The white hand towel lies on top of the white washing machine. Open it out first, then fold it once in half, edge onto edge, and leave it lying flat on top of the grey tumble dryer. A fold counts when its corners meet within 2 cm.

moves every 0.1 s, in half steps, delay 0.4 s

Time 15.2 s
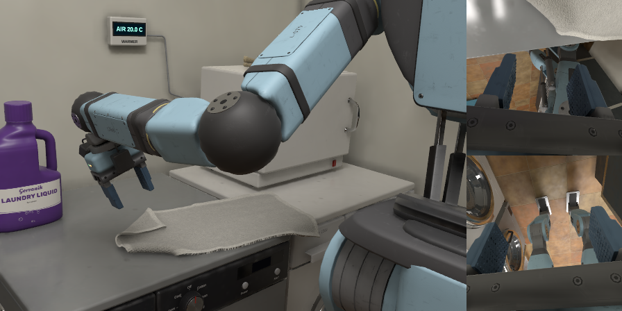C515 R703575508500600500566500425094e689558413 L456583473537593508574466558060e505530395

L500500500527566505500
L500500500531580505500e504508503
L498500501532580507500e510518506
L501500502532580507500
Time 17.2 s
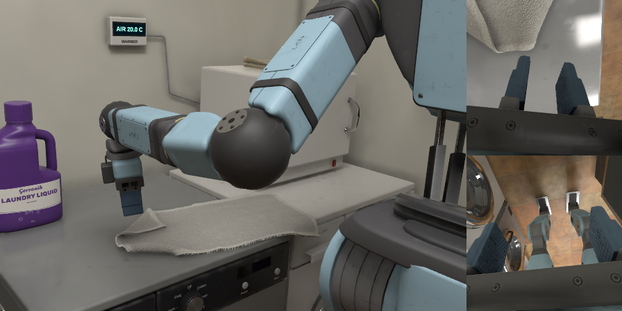C515 R703575508500600500566500425094e689558413 L454593478507600499525497403033e511538398

hold
L500500500
hold
hold
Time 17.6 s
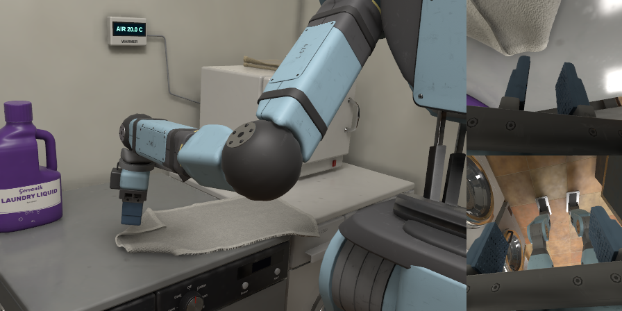C515 R703575508500600500566500425094e689558413 L453599480487599499510500400033e512538397

hold
L514524502509500491500e508502494
L529546504519500484500e505490487
L529550504521500483500e498482486
L521544503518502487500e495484489
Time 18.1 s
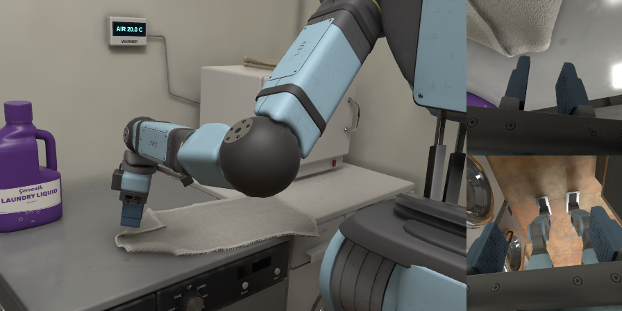C515 R703575508500600500566500425094e689558413 L453599480486599499509500400033e511538397

L514538502511502490500e499496498
L507530501503500496500e502506504
L503528501
L502526499
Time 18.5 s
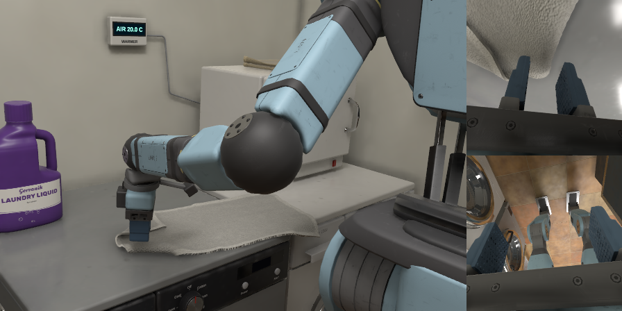C515 R703575508500600500566500425094e689559413 L458609481497599512509513401033e512536395

L500516500
hold
hold
L500502504500500500467
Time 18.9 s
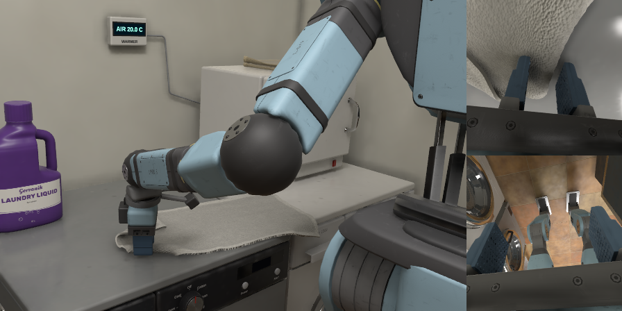C515 R703575508500600500566500425094e689559413 L459615481499599514509514401033e512537396

L499502507
L500500509
L500500509
L499500507
L499500507
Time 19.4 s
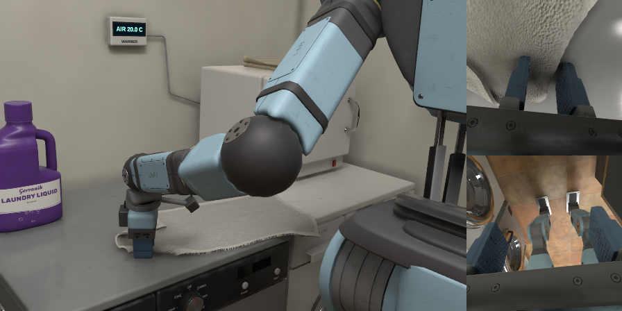C515 R703575508500600500566500425094e689559413 L459616482499599514509514401033e512538397

hold
hold
hold
L499490503487500500500
